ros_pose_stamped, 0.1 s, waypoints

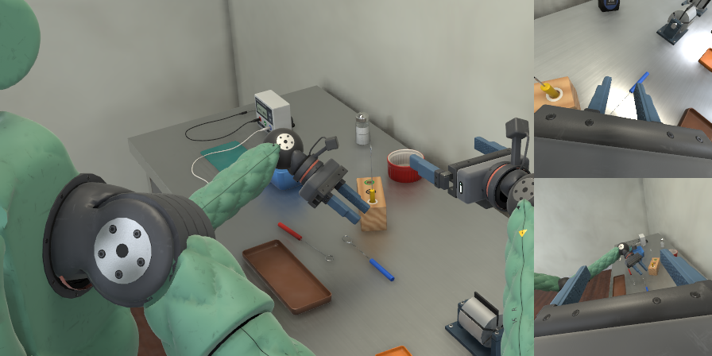R 537 -511 420, 66 74 -7, 74 -67 -4, 110. L 826 -261 96, -11 -82 -56, -99 13 0, 36. Camera -671 -771 1090, 79 37 -49, 39 -92 -8
right_pose: {position: {x: 0.5371, y: -0.5107, z: 0.4197}, orientation: {x: -0.674, y: -0.284, z: -0.616, w: 0.292}}
right_gripper: {position: 0.1100}
left_pose: {position: {x: 0.8261, y: -0.2611, z: 0.0965}, orientation: {x: 0.582, y: -0.664, z: 0.309, w: 0.354}}
left_gripper: {position: 0.0364}

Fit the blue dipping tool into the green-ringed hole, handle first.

right_pose: {position: {x: 0.5374, y: -0.5105, z: 0.4199}, orientation: {x: -0.674, y: -0.285, z: -0.617, w: 0.291}}
left_pose: {position: {x: 0.8065, y: -0.2800, z: 0.0870}, orientation: {x: 0.499, y: -0.733, z: 0.260, w: 0.383}}
